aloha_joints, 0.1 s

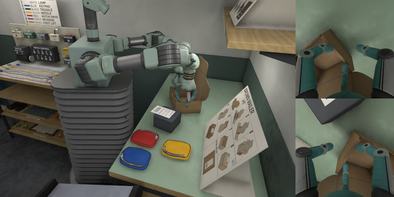R joints 107 18 -119 89 -95 79 132, 533 -84 90, 1 0 -100, 1 100 0, 68, tips 0 -41 142, 31 23 144, -39 26 144. L joints 92 31 -94 92 -121 104 118, 536 151 93, 1 -1 -100, 1 100 -1, 64, tips 0 40 143, 34 -21 142, -35 -20 142. Torso joints 310. Base. Camera 303 -1028 645, 1 87 -49, 100 -1 1
[1.610, 0.544, -1.639, 1.606, -2.117, 1.823, 2.052, 0.45, 0.000, 0.040, 0.143, 0.034, -0.021, 0.142, -0.035, -0.020, 0.142, 1.873, 0.315, -2.080, 1.559, -1.657, 1.384, 2.298, 0.48, 0.000, -0.041, 0.142, 0.031, 0.023, 0.144, -0.039, 0.026, 0.144, 0.310, 0.000, 0.000, 0.000]

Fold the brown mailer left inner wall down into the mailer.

[1.612, 0.550, -1.655, 1.650, -2.120, 1.816, 2.005, 0.46, 0.000, 0.040, 0.142, 0.037, -0.020, 0.144, -0.034, -0.021, 0.143, 1.891, 0.345, -2.078, 1.678, -1.684, 1.374, 2.468, 0.46, 0.000, -0.040, 0.142, 0.035, 0.021, 0.143, -0.034, 0.020, 0.142, 0.310, 0.000, 0.000, 0.000]
